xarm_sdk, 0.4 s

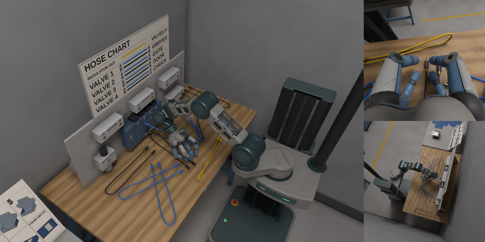R 172 -399 49, 4 72 -70, 61 -57 -55, 40, tips 0 -30 157, 29 0 157, 0 29 157, -30 0 157. Base. Camera 967 29 1146, -62 -38 -69, -53 85 1
arm.set_servo_cartesian([171.6, -398.5, 49.4, -141.8, -27.7, 27.1])
arm.set_gripper_position(213)
arm.move_thumb(0.0, -29.8, 157.2)
arm.move_index(29.5, 0.0, 157.1)
arm.move_middle(0.0, 29.4, 157.2)
arm.move_ring(-29.7, 0.0, 157.4)
base.move(0.0, 0.0, 0.0)

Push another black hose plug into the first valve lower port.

arm.set_servo_cartesian([178.2, -381.5, 60.6, -142.7, -30.5, 24.3])
arm.set_gripper_position(214)
arm.move_thumb(0.0, -29.9, 157.0)
arm.move_index(30.0, 0.0, 156.9)
arm.move_middle(0.0, 29.8, 157.3)
arm.move_ring(-30.1, 0.0, 157.2)
